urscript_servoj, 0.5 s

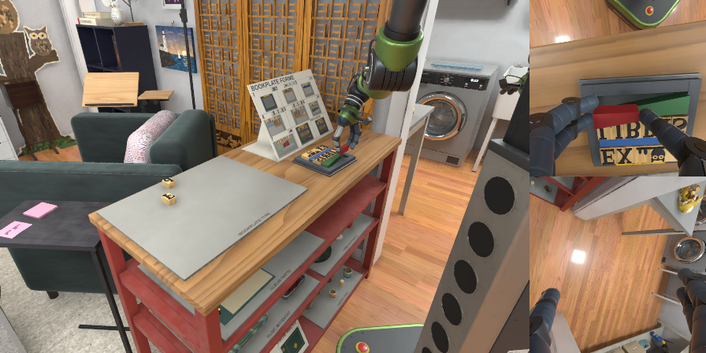R joints 18 -17 125 0 -110 0, 412 -330 221, 59 -19 -78, 75 -24 62, 126, tips 0 -75 146, 12 74 147, -12 74 147. L joints -13 16 64 -28 -109 -46, 505 171 69, 1 1 -100, -54 84 0, 46, tips 0 32 146, 12 -29 147, -12 -33 147. Torso joints 836. Base. Camera -530 543 527, 87 -7 -48, -8 -100 0
servoj([0.3192, -0.2948, 2.1886, -0.0001, -1.9212, -0.0039]) # right
rq_move(0) # right
set_thumb([0.000, -0.075, 0.146]) # right
set_index([0.012, 0.074, 0.147]) # right
set_middle([-0.012, 0.074, 0.147]) # right
servoj([-0.2342, 0.2867, 1.1118, -0.4970, -1.8980, -0.8017]) # left
rq_move(162) # left
set_thumb([0.000, 0.032, 0.146]) # left
set_index([0.012, -0.029, 0.147]) # left
set_middle([-0.012, -0.033, 0.147]) # left
set_torso([0.836])
set_base([0.000, 0.000, 0.0000])

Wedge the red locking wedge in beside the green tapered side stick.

servoj([0.3201, -0.2948, 2.1885, 0.0007, -1.9210, -0.0048]) # right
servoj([-0.2410, 0.3019, 1.0700, -0.4655, -1.8888, -0.7630]) # left
rq_move(166) # left
set_thumb([0.000, 0.031, 0.146]) # left
set_index([0.012, -0.030, 0.147]) # left
set_middle([-0.012, -0.030, 0.146]) # left
set_base([0.000, 0.000, 0.0001])
